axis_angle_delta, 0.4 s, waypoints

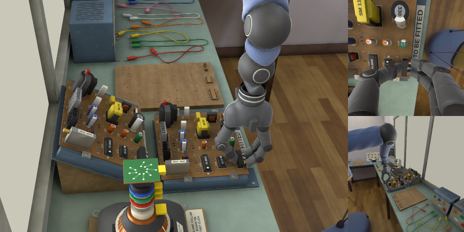R 566 137 817, 0 0 -100, -96 -27 0, 16, tips 0 -19 174, 15 19 178, -15 19 178. Base. Camera 623 946 1591, 11 -76 -64, -99 -16 3

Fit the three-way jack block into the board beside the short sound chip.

position: 0.1 0.0 0.0; rotation: -0.88 0.46 0.11 0.1; gripper: 1.4; thumb: 0.0 -0.1 0.0; index: 0.0 0.0 0.0; middle: 0.0 0.0 0.0
